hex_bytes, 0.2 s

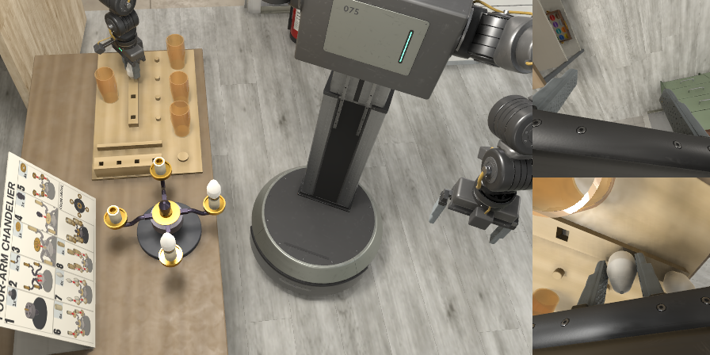R -344 1311 1204, 0 100 0, -68 0 73, 36. L 448 924 479, 0 100 0, 94 0 -34, 110. Base. Camera 1369, 5 85 53, 100 -6 0

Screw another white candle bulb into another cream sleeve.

800800800800800800BFA800800800800800800000800800800
